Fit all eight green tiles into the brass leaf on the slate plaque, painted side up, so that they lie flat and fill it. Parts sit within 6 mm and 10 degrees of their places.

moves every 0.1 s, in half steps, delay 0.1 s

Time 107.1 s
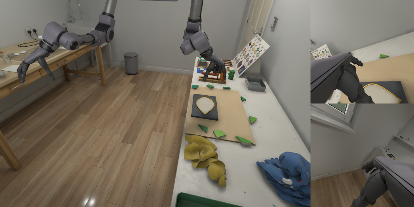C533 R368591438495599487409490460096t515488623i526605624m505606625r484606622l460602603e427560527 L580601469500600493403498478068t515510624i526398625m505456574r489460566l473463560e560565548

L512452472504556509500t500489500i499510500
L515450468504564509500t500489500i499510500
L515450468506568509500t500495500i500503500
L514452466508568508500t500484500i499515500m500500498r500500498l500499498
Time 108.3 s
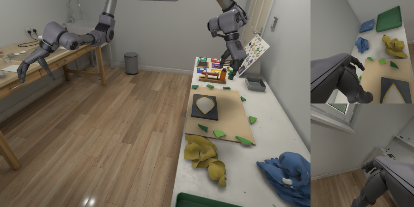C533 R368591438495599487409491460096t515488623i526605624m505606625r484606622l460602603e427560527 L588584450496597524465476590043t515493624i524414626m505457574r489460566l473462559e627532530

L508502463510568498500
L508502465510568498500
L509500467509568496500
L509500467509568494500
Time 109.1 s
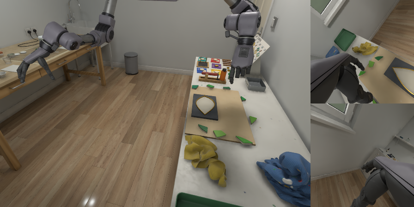C533 R368591438495599487409490460096t515488623i526605624m505606625r484606622l460602603e427560527 L593585436532591525553461575043t515493624i524414626m505457574r489460566l473462559e623536515

L508500471503568487500
L510502473501570487500
L510502475501570487500
L512500474499568488500
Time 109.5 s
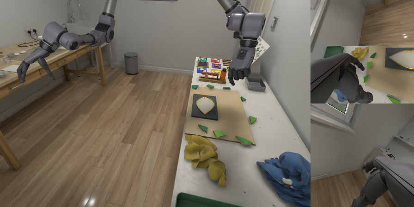C533 R368591438495599487409490460096t515488623i526605624m505606625r484606622l460602603e427560527 L595585430548588506579454540043t515493624i524414626m505457574r489460566l473462559e615542510

L512500472497568488500
L512500474495568489500
L513502476493570489500
L515502476493568489500
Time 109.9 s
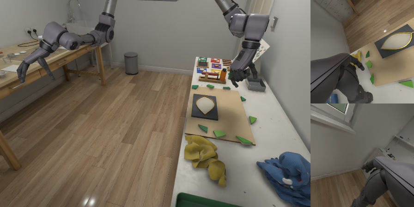C533 R368591438495599487409490460096t515488623i526605624m505606625r484606622l460602603e427560527 L598585423551583478585447499043t515493624i524414626m505457574r489460566l473462559e613544507

L515500476491566490500
L515500476492562492500
L512500483495546495500
L507500488495530497500
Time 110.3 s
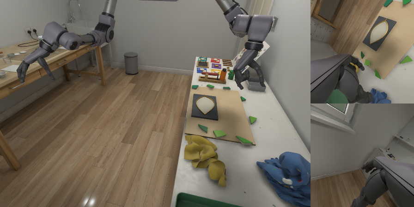C533 R368591438495599487409490460096t515488623i526605624m505606625r484606622l460602603e427560527 L601585417540578452573441465043t515493624i524414626m505457574r489460566l473462559e614542506

L502500493498516499500
hold
hold
hold
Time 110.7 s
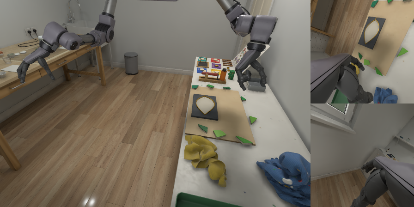C533 R368591438495599487409490460096t515488623i526605624m505606625r484606622l460602603e427560527 L601585416535577447568440458043t515493624i524414626m505457574r489460566l473462559e615541506

hold
R500504500 L500504500
R500516500e500516500 L500516500e502514501
R500532500e500534500 L500532500e504530501
R500546502e500544500 L500546502e500544502
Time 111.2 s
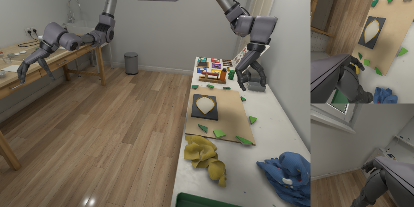C533 R368593437495599487409490460096t515488623i526605624m505606625r484606622l460602603e427563527 L601587416535577447568440458043t515493624i524414626m505457574r489460566l473462559e615545506

R500554500e502544501 L500556500e495550503
R500550500e502544501 L500550500e497546503
R500542500e500542500 L500542500e500542502
R500540498e500542500 L500540500e502540501
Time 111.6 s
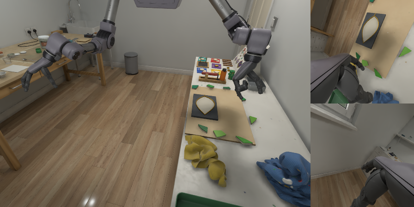C533 R368604438495599487409490460096t515488623i526605624m505606625r484606622l460602603e427572527 L601598416535577447568440458043t515493624i524414626m505457574r489460566l473462559e614555506

R500544500e500542500 L500544500e500542502
R500538500e500542500 L500538500e504540499
R500522500e498536499 L500522500e510528498
hold
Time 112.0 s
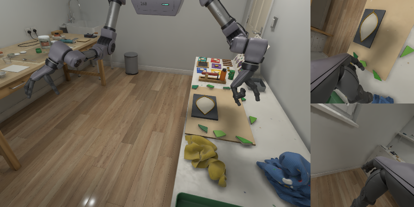C533 R368612438495599487409490460096t515488623i526605624m505606625r484606622l460602603e427581527 L601606416536577447568440458043t515493624i524414626m505457574r489460566l473462559e615563506

hold
hold
hold
hold
